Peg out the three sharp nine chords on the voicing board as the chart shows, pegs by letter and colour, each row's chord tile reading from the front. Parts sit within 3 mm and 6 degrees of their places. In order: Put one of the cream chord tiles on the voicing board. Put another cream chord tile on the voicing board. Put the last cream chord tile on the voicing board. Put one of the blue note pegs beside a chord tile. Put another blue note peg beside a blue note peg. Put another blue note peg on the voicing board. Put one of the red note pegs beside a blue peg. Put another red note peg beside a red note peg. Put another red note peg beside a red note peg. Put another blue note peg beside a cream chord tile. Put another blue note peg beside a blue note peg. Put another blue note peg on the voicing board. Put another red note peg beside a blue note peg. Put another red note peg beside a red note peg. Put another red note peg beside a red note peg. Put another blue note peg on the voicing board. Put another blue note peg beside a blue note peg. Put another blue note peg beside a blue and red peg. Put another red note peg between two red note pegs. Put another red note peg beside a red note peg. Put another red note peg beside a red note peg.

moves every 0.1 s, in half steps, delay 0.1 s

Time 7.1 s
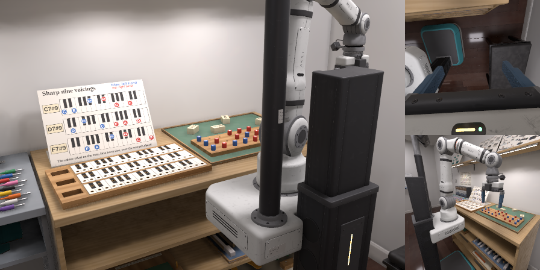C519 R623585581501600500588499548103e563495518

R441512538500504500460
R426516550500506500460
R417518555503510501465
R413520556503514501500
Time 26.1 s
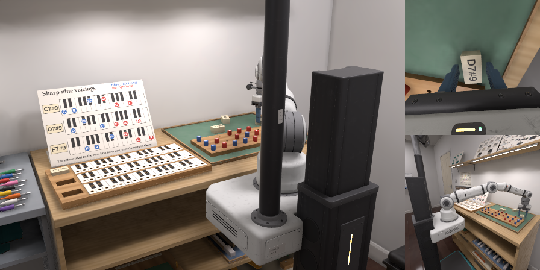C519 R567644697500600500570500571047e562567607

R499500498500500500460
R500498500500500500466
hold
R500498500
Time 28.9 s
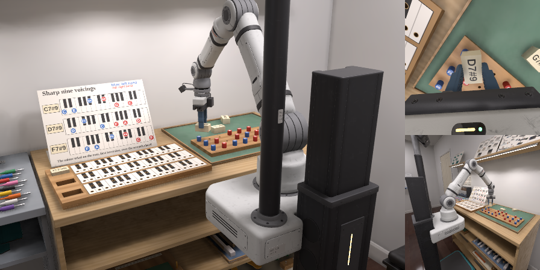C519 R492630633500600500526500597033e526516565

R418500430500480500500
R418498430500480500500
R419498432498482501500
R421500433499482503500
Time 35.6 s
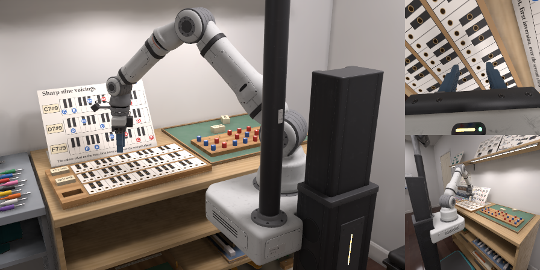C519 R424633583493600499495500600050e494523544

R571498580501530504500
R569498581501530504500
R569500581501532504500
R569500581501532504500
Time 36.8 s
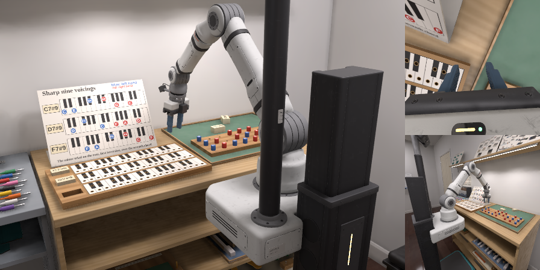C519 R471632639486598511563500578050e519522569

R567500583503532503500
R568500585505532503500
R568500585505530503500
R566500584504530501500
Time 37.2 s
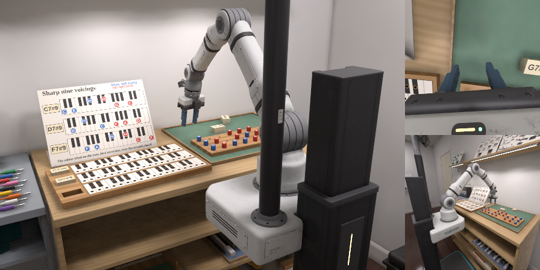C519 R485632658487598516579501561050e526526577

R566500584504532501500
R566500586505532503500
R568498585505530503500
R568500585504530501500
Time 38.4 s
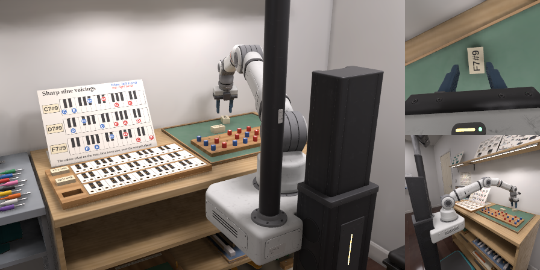C519 R523635709495596527599500516050e541559603

R504514507500500500500
hold
hold
hold
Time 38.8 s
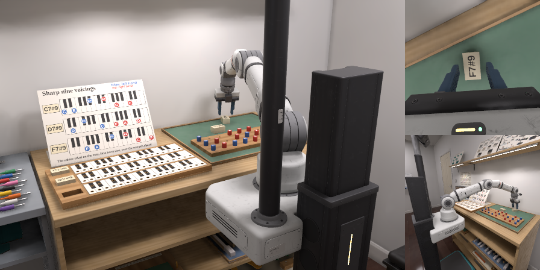C519 R524637709495596527599500516050e541562604

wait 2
R497504499
R496508499
R496510499
R498510501
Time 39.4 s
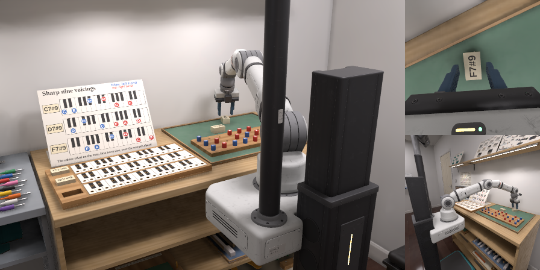C519 R523639709495596527599500516050e541562604

R500516500
R502520499
R501516497
R500508500
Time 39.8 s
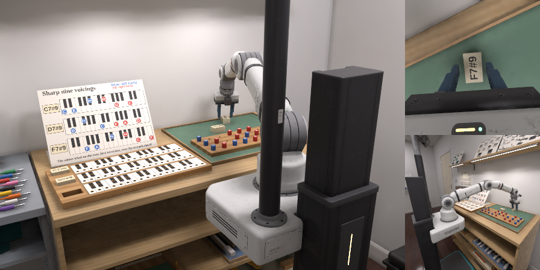C519 R523642709496596527599500516050e541564605

R500504500
R500502500
hold
R500498500500500500460
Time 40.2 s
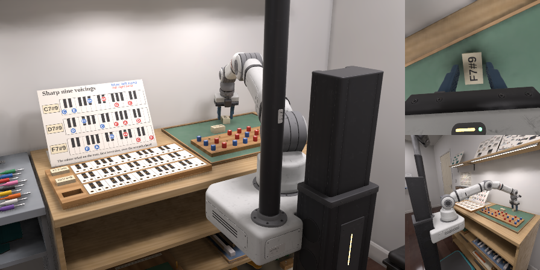C519 R523643709495596527599500516050e541564605

R500498500500500500460
R500500500500500500460
R499500498500500500461
hold
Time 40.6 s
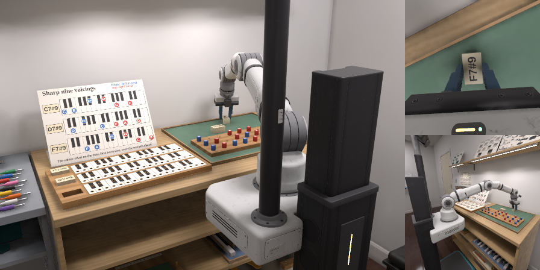C519 R523643710495596527599500516034e541564605

R500500500
R500498500
R500492500
R500486500
R500474500
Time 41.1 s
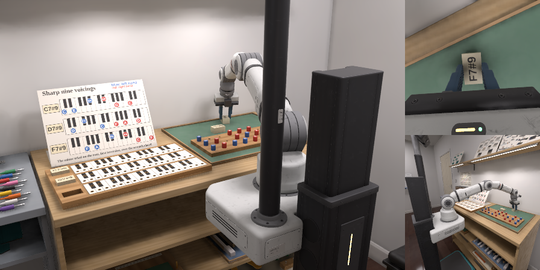C519 R523642709496596527599500516033e541564605

R499466496
R491460484
R477460470500504500500
R460464448500510500500
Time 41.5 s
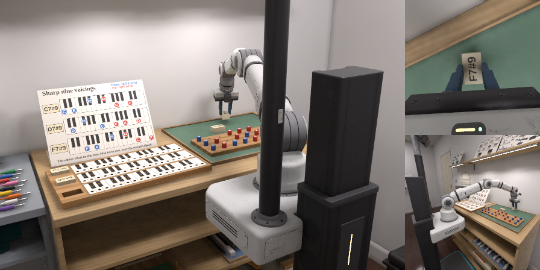C519 R522635707496596527599500515033e540556601

R447476429500518500500
R441486418499522498500
R441494416499524498500
R441498416500524500500
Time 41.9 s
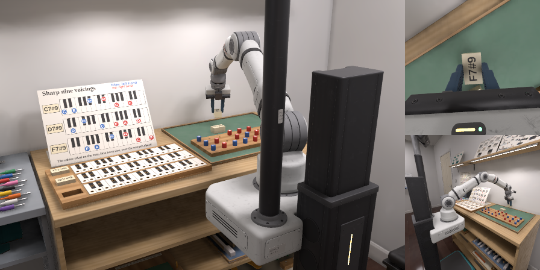C519 R510631692500596528600500502033e533539591

R441498416500524500500
R439498417498524501500
R439500417498524501500
R441502416499524498500
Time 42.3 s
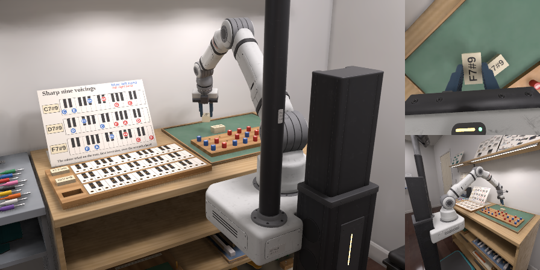C519 R499630676504596528599500486033e527532583

R441504416499524498500
R442514420500522500500
R449528428498518501500
R464538449498512501500
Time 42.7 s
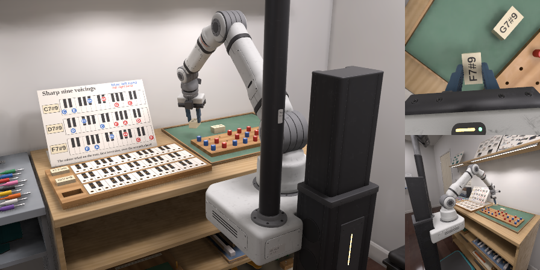C519 R485633656509596526594500467033e518526573

R478542471500506500500
R489536487
R496526495
R502514499
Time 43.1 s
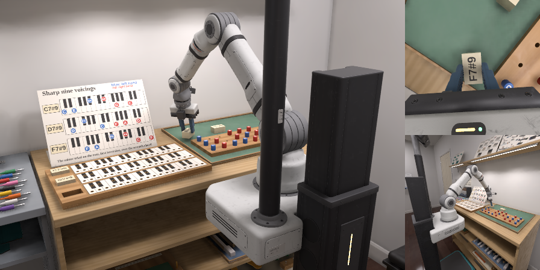C519 R480641650511596526593500463033e515529574

R503508501
R500504500
R500502500500500500513
R500500500
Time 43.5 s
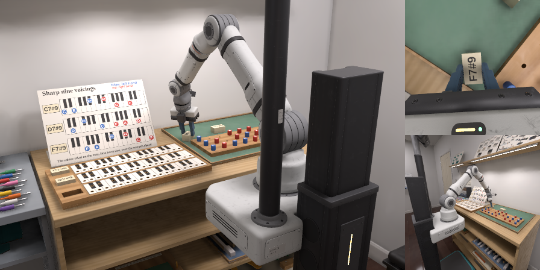C519 R480643650510596526593500463033e515529574

hold
hold
hold
R500494500
R500488500
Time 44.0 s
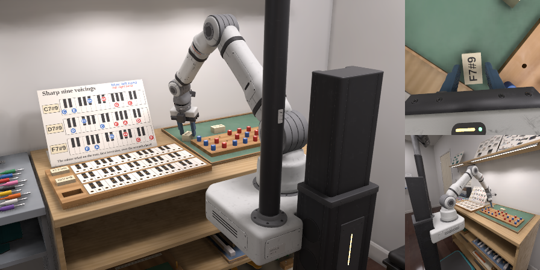C519 R480643650510596526593500463046e515529574

R500480500
R500476500498500501504
R501478497491500505500
R501486497480500509500
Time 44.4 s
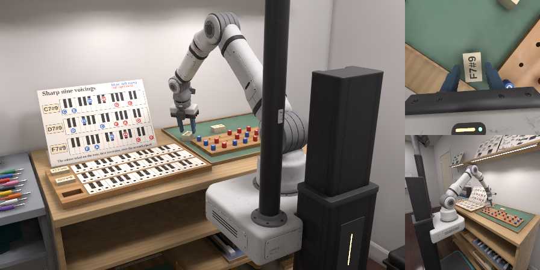C519 R480639650510596524593500463050e516527573

R500492500472500511500
R498498501470500512500
R500500500476500510500
R500504500484500508500
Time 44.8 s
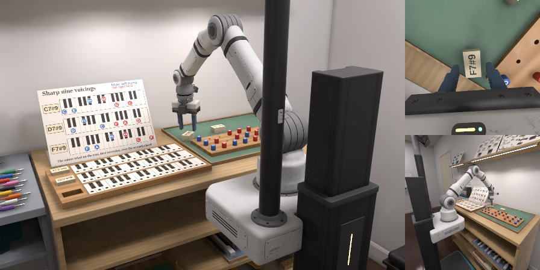C519 R480637650502600505593500463050e519531578

hold
hold
hold
R502510499
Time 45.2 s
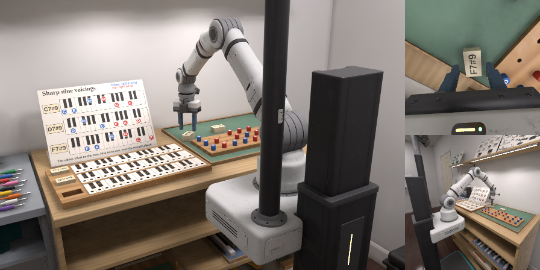C519 R480638650500600500593500463050e519532580

R500520500500502500500
R500524500
R500522500
R500516500
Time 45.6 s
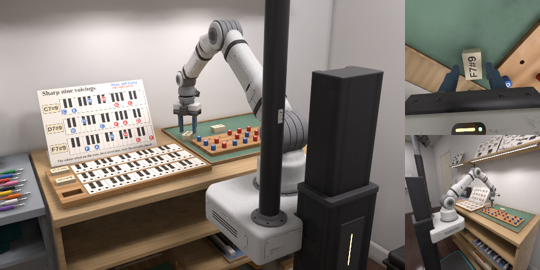C519 R480642650500600500593500462050e518534581

R500510500
hold
hold
R500500500500500500460
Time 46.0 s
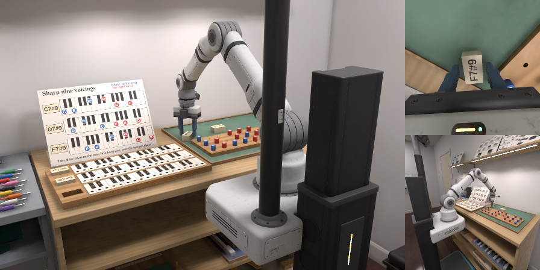C519 R480644650500600500593500462050e518535581

R500500500500500500460
R500500500500500500460
R502500499500500500460
R502500499500500500465
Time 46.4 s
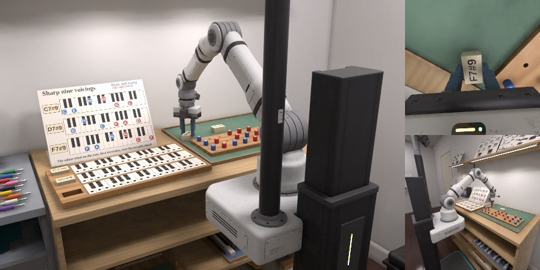C519 R480644650500600500593500462034e518535581

hold
R500498500
R500492500
R500486500
R499476498
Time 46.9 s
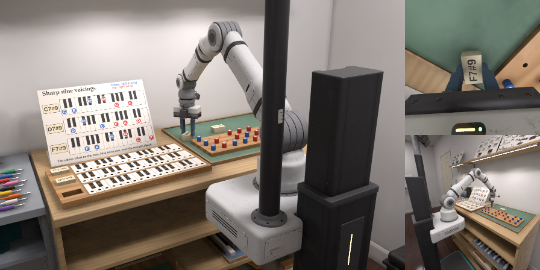C519 R480643650500600500593500462033e518534581

R499466496
R491456486
R480450473
R463458447500504500500
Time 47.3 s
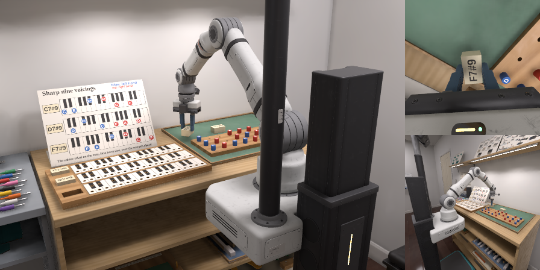C519 R480637649500600500593500462033e519531578

R450470426500506500500
R445484415500510500500
R444492413498514501500
R442498414498514501500
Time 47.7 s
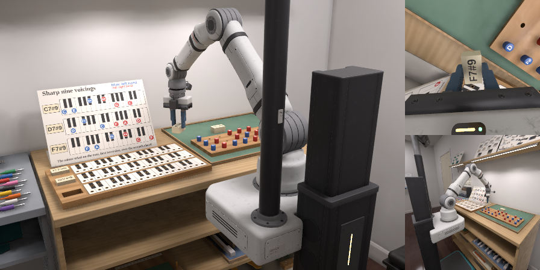C519 R470630634500600501591500458033e516524569

R442500414500514500500
R442498414500514500500
R444498413500514500500
R444500413500514500500
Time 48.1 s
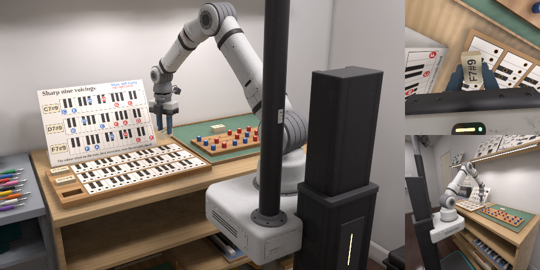C519 R456630613500600501585500447033e509519556

R441500412498514501500
R441500412498514501500
R442498414500514500500
R444498413500514500500
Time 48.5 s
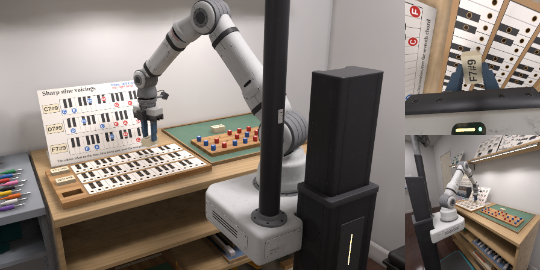C519 R444630593500600500579500438033e504517547

R444498413500514500500
R442500414498514501500
R442500414498514501500
R442500414500514500500
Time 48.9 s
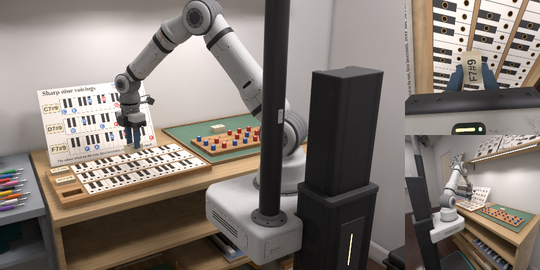C519 R433630577500600500572500431033e499518541

R442498414500512500500
R442500414500512500500
R444500413500514500500
R444500413500514500500
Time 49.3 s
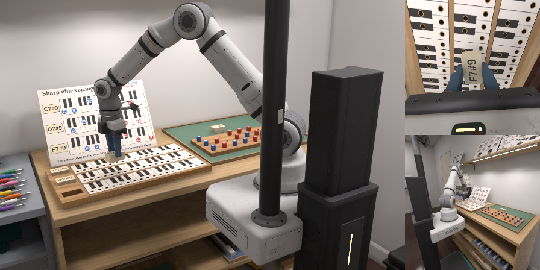C519 R419630555501600500564500423033e491521530

R442500414499514503500
R442502414499514503500
R442502414500514500500
R445508417500510500500
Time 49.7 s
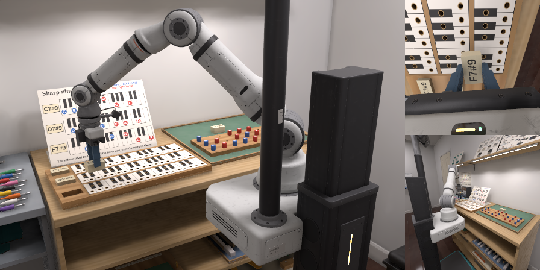C519 R408630538500600500556500417033e486524524

R450516424500508500500
R462524441
R472532459
R485530480
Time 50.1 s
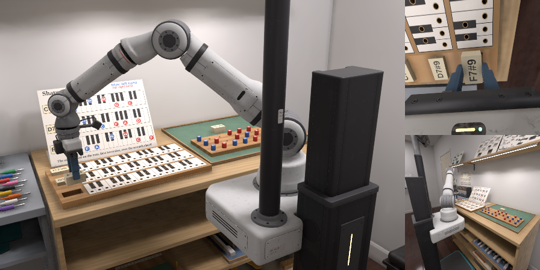C519 R397633522501600500551500414033e479531516

R496522493
hold
R502502499
hold
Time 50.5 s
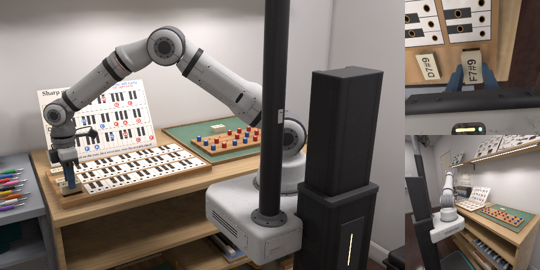C519 R395638519500600500551500414033e476534515

hold
R501502504499500503500
R501504504
R501504504501502502500
R503506501
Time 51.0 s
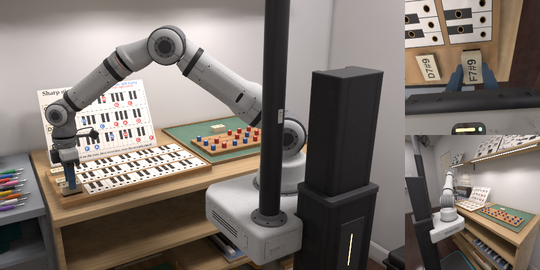C519 R395639520499600500551500414033e476534516

R502508499500500500500
R500510500
R500514500
R500516500
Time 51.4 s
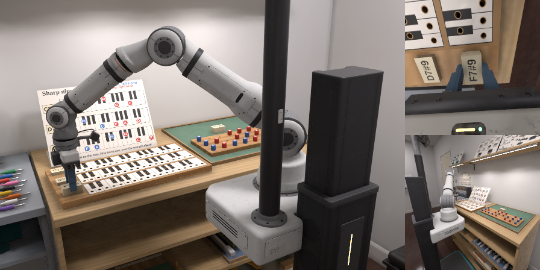C519 R396641520499600500551500414033e476535516

R500516500
R500514500
hold
hold
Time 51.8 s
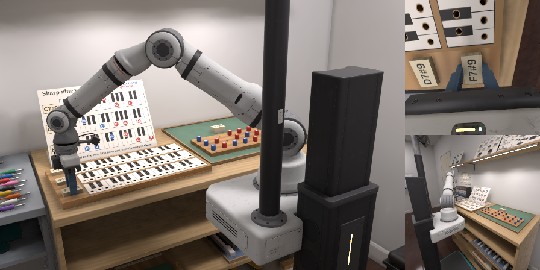C519 R396644520499600500551500414033e475536516

R500502500500500500513
hold
hold
hold
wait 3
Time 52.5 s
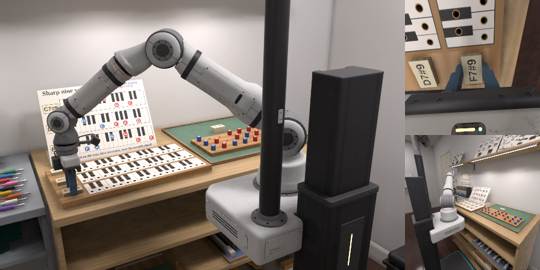C519 R396644520499600500551500414043e475536516

hold
R500498500
R498494501
R500488500
R500480500
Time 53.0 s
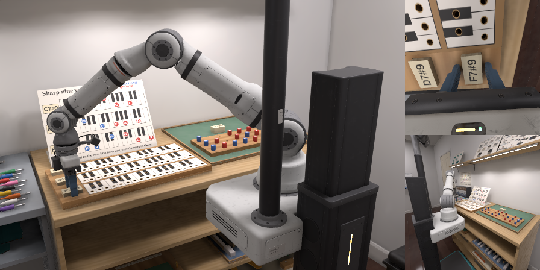C519 R396644520499600500551500414046e475535516

R503474501500500500485
R514462510
R530456522500498500500
R555462539500492500500
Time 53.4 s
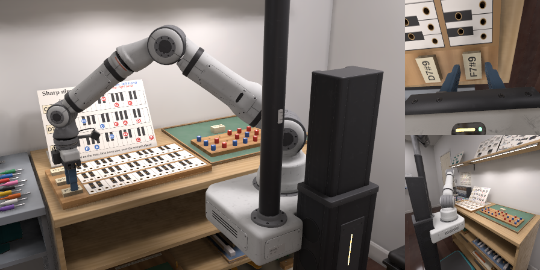C519 R397638521499600500551500414044e477532516

R577476555500486500500
R588488562500478500500
R588496564500474500500
R588500564499470498500
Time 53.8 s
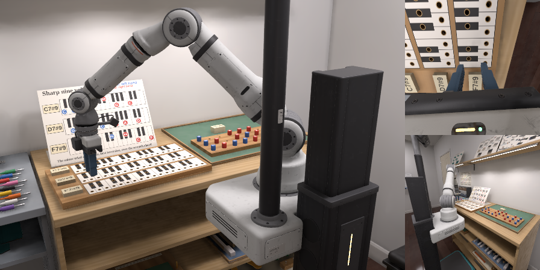C519 R414632533498600500562501421031e491519522

R588500564499470498500
R590498563502470499500
R590498563502470499500
R588500564499470498500
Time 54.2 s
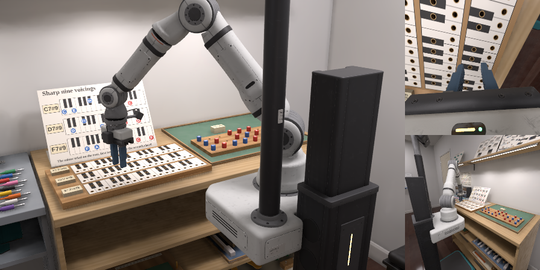C519 R431633546498600499576501435031e500513527

R588500564499470498500
R588500562500468500500
R588498562502468499500
R588498564501470497500
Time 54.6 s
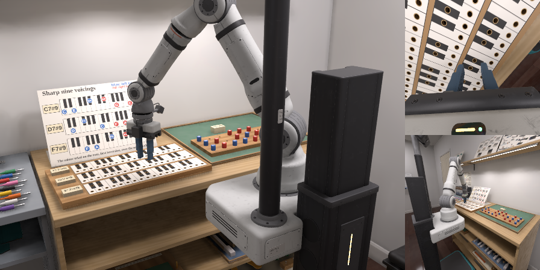C519 R453633561499600499590501457031e513507533

R588500564499470498500
R590500563500470500500
R588500564502470499500
R588500562502468499500
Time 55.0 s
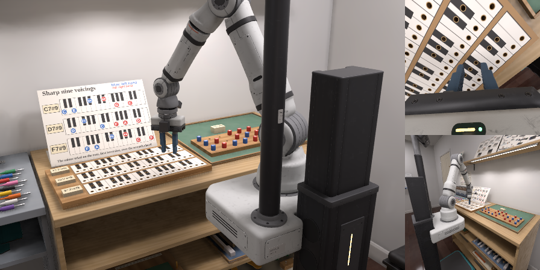C519 R472633575499600499598501479031e522505538

R588500564499468498500
R588498564499470498500
R588500564502470499500
R588500564502470499500
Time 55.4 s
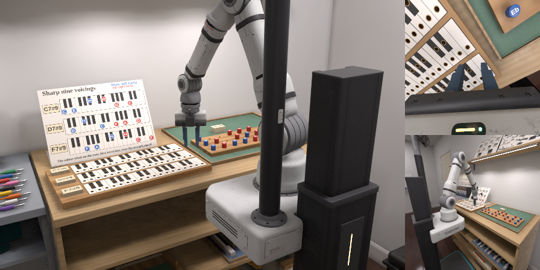C519 R491633589499600499600501502031e531504543

R588500564502470499500
R587500566502468499500
R587500566499468498500
R587500566499470498500
